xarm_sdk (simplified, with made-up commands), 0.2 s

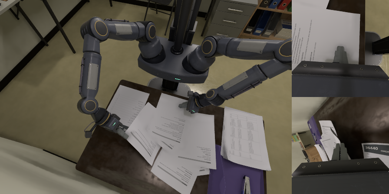R 641 -99 140, 15 69 -71, -15 -69 -71, 2. L 340 124 17, 0 -59 -81, -100 0 0, 0. Base. Camera 778 60 834, -46 -17 -87, -32 95 -1
right.set_servo_cartesian([640.8, -99.4, 140.1, -135.1, 0.0, -12.5])
right.set_gripper_position(12)
left.set_servo_cartesian([340.1, 123.9, 16.6, -179.7, -36.2, -90.4])
left.set_gripper_position(0)
base.move(0.0, 0.0, 0.0)

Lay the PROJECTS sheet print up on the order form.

right.set_servo_cartesian([629.8, -129.3, 177.2, -134.6, 0.2, -8.0])
right.set_gripper_position(1)
left.set_servo_cartesian([340.3, 124.0, 15.9, -179.7, -36.2, -90.4])
